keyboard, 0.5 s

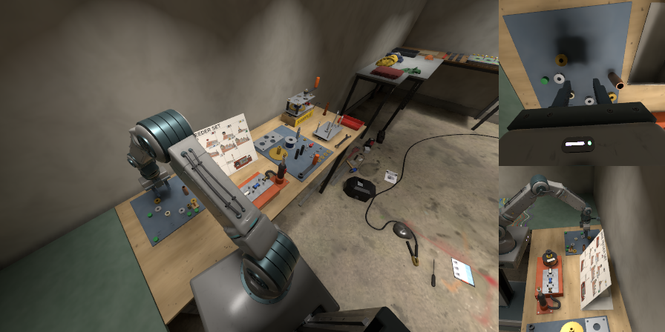R -414 668 458, 1 100 0, 73 -1 69, 42. Base. Camera 765, 0 73 68, 100 0 0

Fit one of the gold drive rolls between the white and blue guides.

> a45 f23 s9
